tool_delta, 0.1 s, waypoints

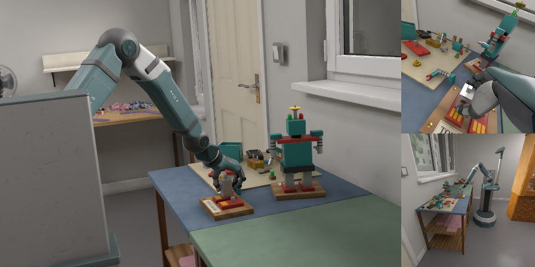R 43 494 1398, -11 93 34, 95 1 30, 37, tips 15 21 124, 23 72 125, 7 72 125. Base. Camera 557, -2 22 98, 100 8 0

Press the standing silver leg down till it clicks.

R500500500500499501501t500500500i500500500m500500500 B500500500
